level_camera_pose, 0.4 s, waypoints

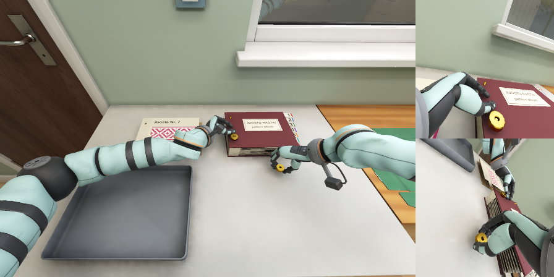R 229 436 253, 0 100 0, -78 0 63, 18, tips 13 23 104, 18 53 105, 4 53 105. L 84 394 381, 84 50 20, 22 2 -97, 4, tips 15 -27 104, 14 -51 105, 5 -37 61. Base. Head -2 31. Camera 457, 1 76 65, 100 -1 0
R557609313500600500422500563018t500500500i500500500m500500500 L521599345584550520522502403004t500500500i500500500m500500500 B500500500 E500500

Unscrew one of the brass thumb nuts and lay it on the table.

R557611313500600500422500563003t501515495i499492497m500496498 L521600345584550519522501402005t498501500i498500500
